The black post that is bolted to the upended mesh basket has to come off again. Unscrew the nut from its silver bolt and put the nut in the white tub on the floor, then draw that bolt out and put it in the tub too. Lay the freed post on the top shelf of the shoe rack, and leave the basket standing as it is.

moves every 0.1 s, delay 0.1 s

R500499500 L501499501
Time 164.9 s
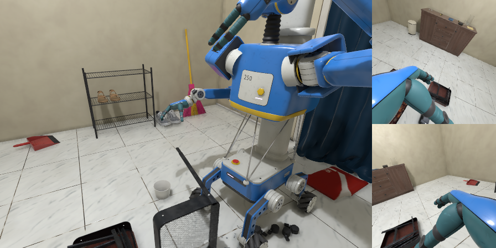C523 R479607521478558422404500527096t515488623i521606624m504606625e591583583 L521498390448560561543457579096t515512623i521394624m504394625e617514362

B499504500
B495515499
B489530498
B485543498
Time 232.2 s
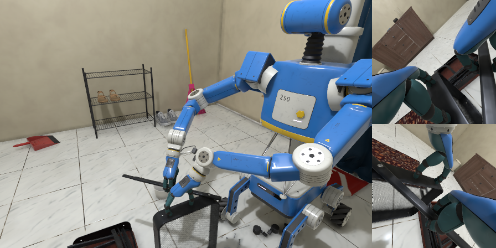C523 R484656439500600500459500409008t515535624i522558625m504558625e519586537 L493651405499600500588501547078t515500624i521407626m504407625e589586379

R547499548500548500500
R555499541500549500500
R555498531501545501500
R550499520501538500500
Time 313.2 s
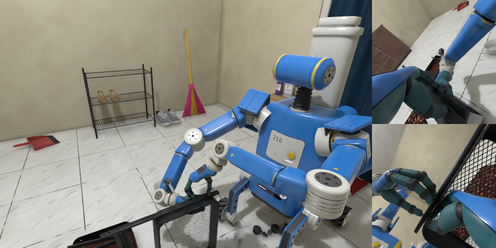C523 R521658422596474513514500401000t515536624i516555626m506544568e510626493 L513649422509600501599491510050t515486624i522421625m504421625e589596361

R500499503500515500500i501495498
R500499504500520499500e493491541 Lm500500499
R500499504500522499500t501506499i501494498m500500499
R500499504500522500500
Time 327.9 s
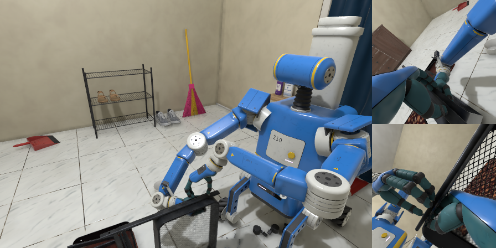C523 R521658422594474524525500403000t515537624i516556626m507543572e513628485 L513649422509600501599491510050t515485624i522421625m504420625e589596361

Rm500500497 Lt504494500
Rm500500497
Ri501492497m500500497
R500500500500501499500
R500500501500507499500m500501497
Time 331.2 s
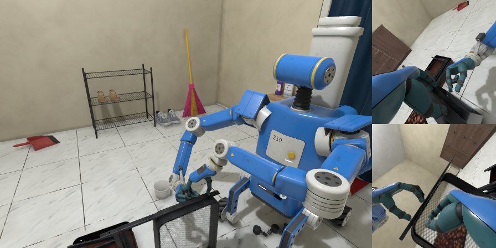C523 R508664432579474444442500418000t516536625i516555626m507544567e513625532 L513648422509600501599491510049t515485625i522421625m504420625e589595361

R506516477502510514500t500505498
R506517474503510515500t500506498 Lt504493499
R503515477504511515500i501494498 L502512499
R499513481504511515500 L502508499
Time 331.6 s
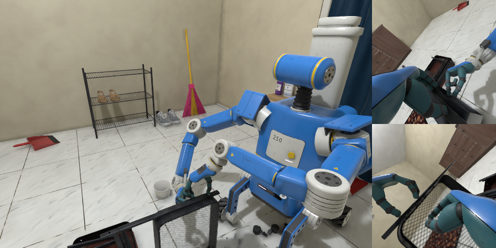C523 R509670425574488434433492426000t516536624i516555627m507544567e515629532 L513649422509600501599491510049t515485625i522421625m504420625e589596361

R496512484504512515500i501493498m500500499 L501503498
R493511487504512515500t500506498 L501497498500500504500t504494500
R489510490505513514500e506509504 L502486496499499506500t504495500
R487509493506513514500m500500499 L504474491499499509500
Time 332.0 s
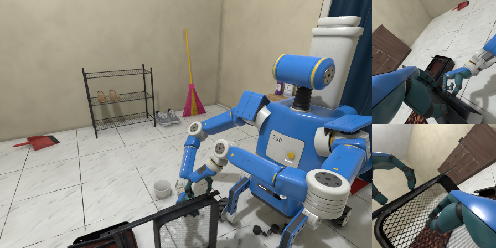C523 R507676418563505423425481437000t516536624i516555626m507544567e517633533 L513648421508600501599491510047t517482624i522421625m504420625e590595360

R484508496506513513500t501507498 L507469482498498510500t498504500
R482509500507514513500 L510476470498497510500t496506500
R480509503507514512500m500500499 L512486461498496510500
R478509506508514511500 L514494454498495510500e540501472
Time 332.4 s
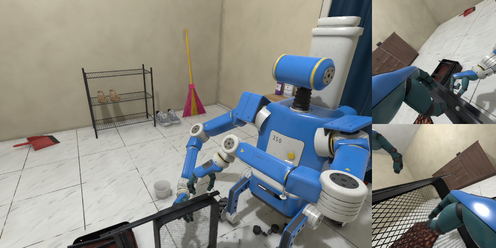C523 R500680416547522414419472449000t515536624i516555626m507544566e520637536 L515639415497600499599504512047t517482624i522421625m504420625e596592354

R477509510508514511500i501492497 L515499451498495510500e543501473
R476509513509514510500 L516501449498495510500
R476510517509514510500 L516501449498495510500
R474509519510515509500 L516500450498495511500
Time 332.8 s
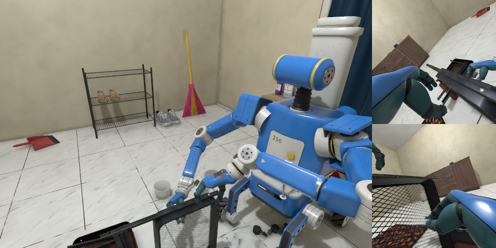C523 R491685419526537411415465461000t515536624i516555626m507544565e528644540 L520638396483598496597517518050t515485624i522421625m504420625e613593344

R474511523510515508500 L516500449498495511500
R474511526510515508500 L515500450498495510500e546504489
R475511530511514508500 L515500449498495510500e545500492
R476511532512515507500 L515501450497495510500
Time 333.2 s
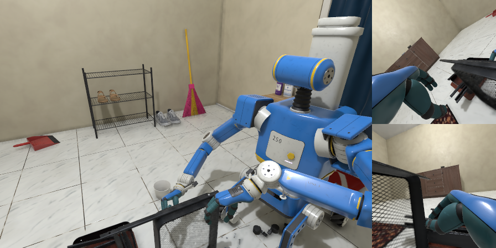C523 R480690428504550414413459472000t515536624i516555626m507544565e541654543 L525638376470595492592531524050t515485624i522421625m504420625e632595338

R476511535512515506500 L513501460498496509500
R477512538512515505500 L507500478
R478512542513514504500
R481512544513514504500
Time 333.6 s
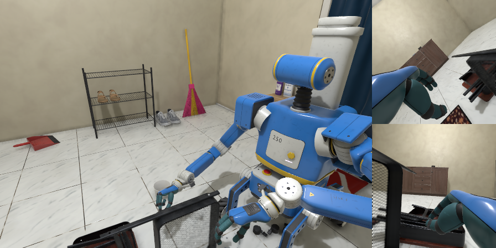C523 R469695442484563424412456482000t515536624i516555626m507544565e556664541 L530638361460591488586542528050t515485624i522421625m504420625e645596337

R482511545513514503500
R484510546513514503500
R486509546513514502500
R489509548513513501500
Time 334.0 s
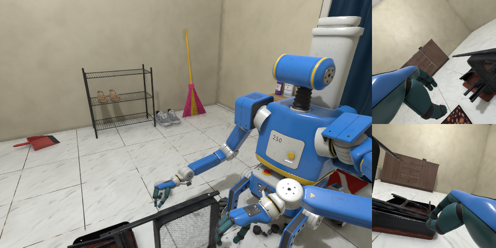C523 R461701462467575443411454491000t515536624i516555626m507544565e568670536 L530639361460591488586542528050t515485624i522421625m504420625e645596337

R491509548512513501500
R493508550512513501500
R495508549512512500500
R497507550513512499500
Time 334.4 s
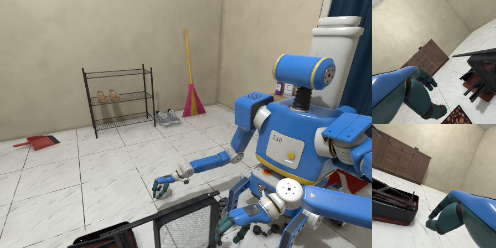C523 R457704480459582460411454498000t515536624i516555626m507544565e574672534 L530639361460591488586542528050t515485624i522421625m504420625e645596337

R499506550512512499500
R501506550512512499500
R503505551512512498500
R505505550512511497500e509501501
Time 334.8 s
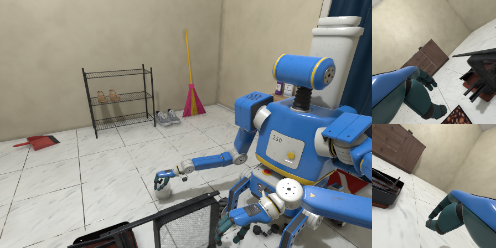C523 R456708500455587481411455505000t515536624i516555626m507544565e579673532 L530639361460591488586542528050t515485624i522421625m504420625e645596337

R505503540509509498500e507500502
R502501522
hold
hold
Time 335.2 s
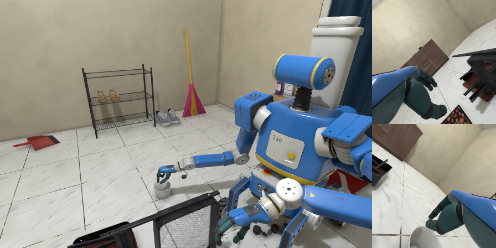C523 R458710516456590496410457510000t515536624i516555626m507544565e582673533 L530639361460591488586542528050t515485624i522421625m504420625e645596337

hold
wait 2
R500497500
hold
hold
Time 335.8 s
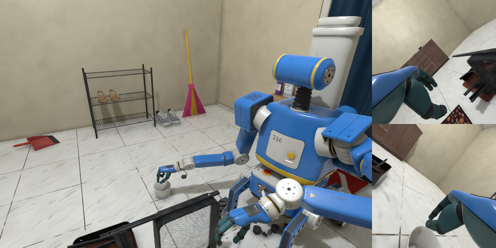C523 R458710516456590496410457510000t515536624i516555626m507544565e582673533 L530639361460591488586542528050t515485624i522421625m504420625e645596337

hold
R503499512503503499500
R505500524506505499500
R506501527506506498500
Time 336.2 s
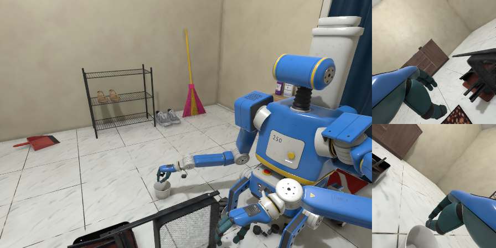C523 R458709519457590500410457511000t515536624i516555626m507544565e582673533 L530639361460591488586542528050t515485624i522421625m504420625e645596337

R504501521505505499500
R502499512
R501499505501501500500
hold
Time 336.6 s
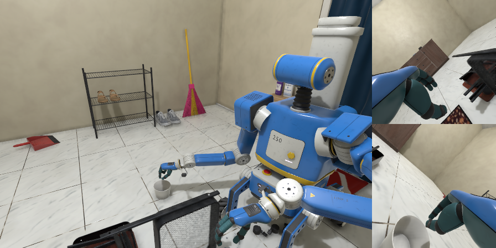C523 R460710526458591507411458514000t515536624i516555626m507544565e584673533 L530639361460591488586542528050t515485624i522421625m504420625e645596337

hold
R500506500499500493500
R499514500498500487500
R499519500498500484500
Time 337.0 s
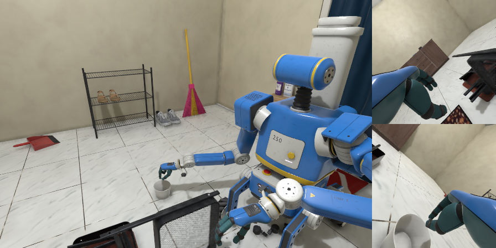C523 R460712526463593506408463514000t515536624i516555626m507544565e583673533 L530639361460591488586542528050t515485624i522421625m504420625e645596337

R499521500498500486500
R499522500498500488500
R499525500498500490500
R498526500498500493500
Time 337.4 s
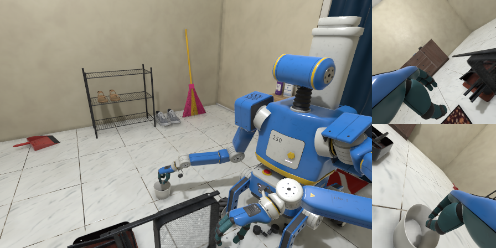C523 R460721526481598504403480515000t515536624i516555626m507544565e575671536 L530639361460591488586542528050t515485624i522421625m504420625e645596337

R499528500499500495500
R498525500
R499521501
R499516500
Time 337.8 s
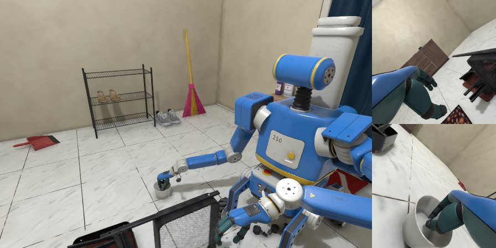C523 R460732526487599503402486515000t515536624i516555626m507544565e571671535 L530639361460591488586542528050t515485624i522421625m504420625e645596337

R499511500
R499506500
hold
hold
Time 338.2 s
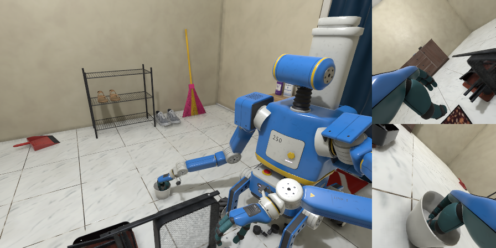C523 R459736526487599503402486515000t515536624i516555626m507544565e569671533 L530639361460591488586542528050t515485624i522421625m504420625e645596337

hold
Rt500504499i500497499
Rt500499500i500499500
Rt500498500i500502500
Rt500496500i499504500
Rt500496500i499505500
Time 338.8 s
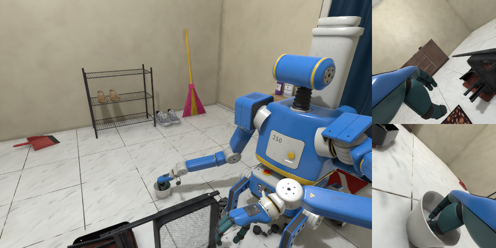C523 R459736526486599503402486515001t515534624i516556626m507544565e569671533 L530639361460591488586542528050t515485624i522421625m504420625e645596337

hold
Rt501500500i499504499m500500502
Rt500501500i500502499m500500504
hold
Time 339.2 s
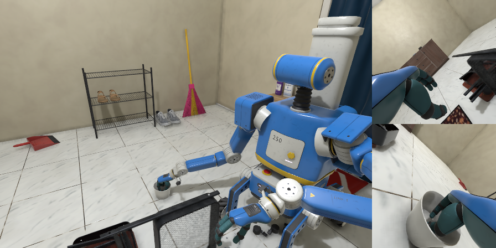C523 R459736526486599503402486515005t515532624i515560626m507544566e569671533 L530639361460591488586542528050t515485624i522421625m504420625e645596337

hold
Rm500500502
Rm500500502
hold
Rm499500502
R501495500m499500502
R501488500m500500502
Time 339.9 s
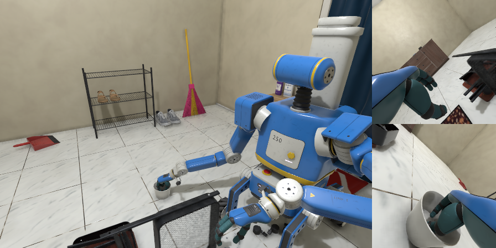C523 R459736526486599503402486515005t515532624i516562625m507544571e569671533 L530639361460591488586542528050t515485624i522421625m504420625e645596337

R502478500m500500502
R502468499m500500502
R502459499
R502453499
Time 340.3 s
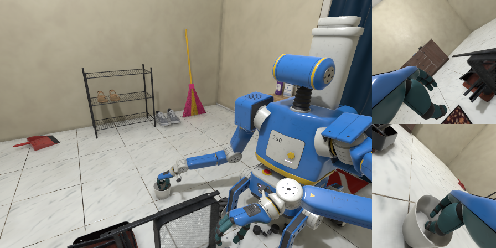C523 R460729526486599503402486515005t515532624i516562625m506544573e571671535 L530639361460591488586542528050t515485624i522421625m504420625e645596337

R503460500
R502477500
R501493500
hold
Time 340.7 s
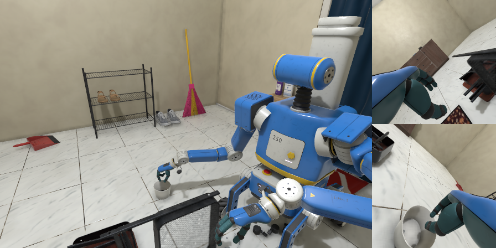C523 R461715526486599503402486515005t515532624i516562625m506544574e573670538 L530639361460591488586542528050t515485624i522421625m504420625e645596337

hold
R500498500
R500495500e499496503 L501496500
R500490500e499491503 L501490500e499490500
R500484500e500484501 L501483500e499483500
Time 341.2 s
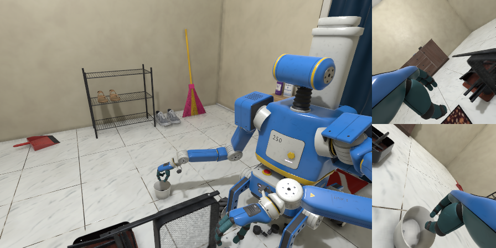C523 R461715526486599503402486515005t515532624i516562625m506544574e573670539 L530638361460591488586542528050t515485624i522421625m504420625e645595337

R500477500e500479500 L500477501e499478500
R500471500e500476500 L500471500e499476500
R500470500e500476501 L500470500e499474500
R500473501e500477501 L501472500e500476500
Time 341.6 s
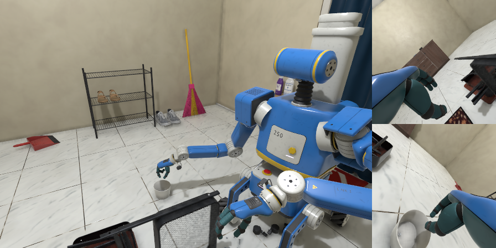C523 R461707526486599503402486515005t515532624i516562625m506544574e573662539 L530630361460591488586542528050t515485624i522421625m504420625e645588337

R500475500e500477500 L501475500e499477500
R500476500e500477500 L501476500e499478500
R500475500e500477500 L500475500e499477500
R500476500e500477500 L501477500e499478500
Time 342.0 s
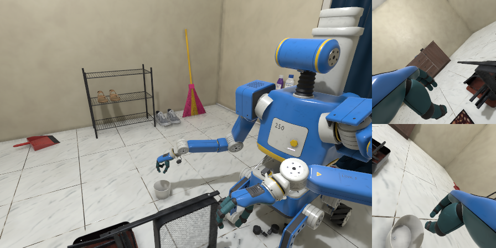C523 R461697526486599503402486515005t515532624i516562625m506544574e572653539 L530620361460591488586542528050t515485624i522421625m504420625e645578337

R501477500e500477500 L501477500e499478500
R501475500e500477500 L501476500e499477500
R500475500e500477500 L500474501e499476500
R500475500e499477499 L500476501e499477500
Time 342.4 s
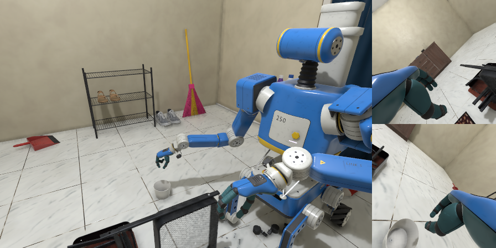C523 R461688526487599503402486515005t515532624i516562625m506544574e573644540 L530612361460591488586542528050t515485624i522421625m504420625e645569337

R500476500e499477499 L501476500e499478500
R500475500e500477500 L501476500e499477500
R500476500e500477500 L501476500e499478500
R500479500e500477499 L500479500e499479500
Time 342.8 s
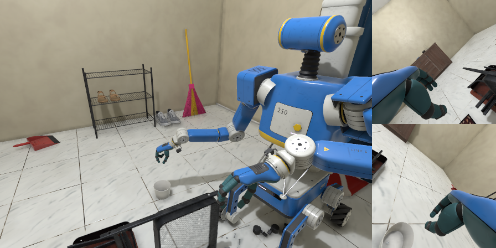C523 R461679526486599503402486515005t515532624i516562625m506544574e573635539 L530602361460591488586542528050t515485624i522421625m504420625e645560337

R501483500e500478498 L500483500e499482500
R501489500e500486499 L501489500
hold
hold
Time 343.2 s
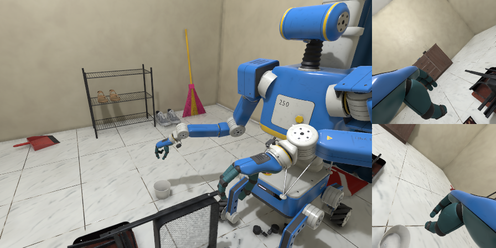C523 R461672526486599503402486515005t515532624i516562625m506544574e573627539 L530596361460591488586542528050t515485624i522421625m504420625e645553337

hold
hold
hold
hold
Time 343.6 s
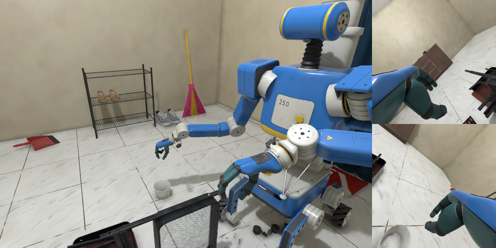C523 R461673526487599503402486515005t515532624i516562625m506544574e573627539 L530596361460591488586542528050t515485624i522421625m504420625e645553337

Rt500495501i499506501
Rt500482503i499521503
Rt500468501i499535500
Rt500463498i499536497
Rt500471496i501525496
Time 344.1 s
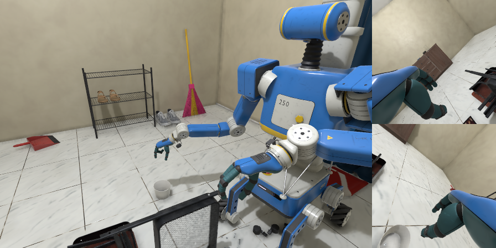C523 R461673526487599503402486515039t515511627i514587628m506544574e573627539 L530596361460591488586542528050t515485624i522421625m504420625e645553337

hold
hold
hold
hold
R497494480499494499500t500510501i500495501
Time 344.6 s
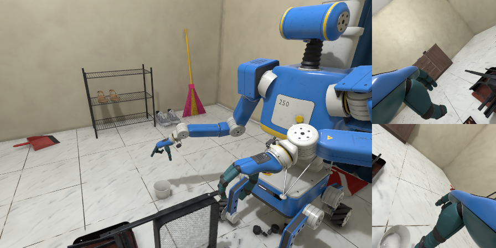C523 R461673526487599503402486515071t515489623i515605624m506544574e573627539 L530596361460591488586542528050t515485624i522421625m504420625e645553337

R495490460498488498500t500516500i499489501
R495487447497484498500t500515498i500485500
R497487447497484498500t500512493i500486495
R499486447497483498500t500512485i500486486
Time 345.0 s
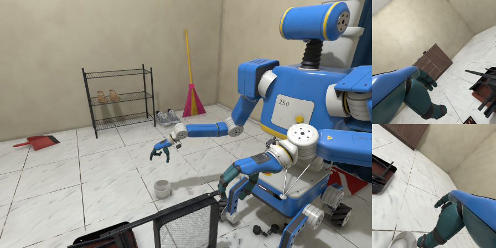C523 R459670514488599499401488503052t515502624i515595625m506544574e569627538 L530596361460591488586542528050t515485624i522421625m504420625e645553337

R501484446498482498500t501510485i501488483
R504484447498482498500t501511489i501490488
R506484447498481499500t502513495i502490495
R508483449498481499500t501510498i501490499
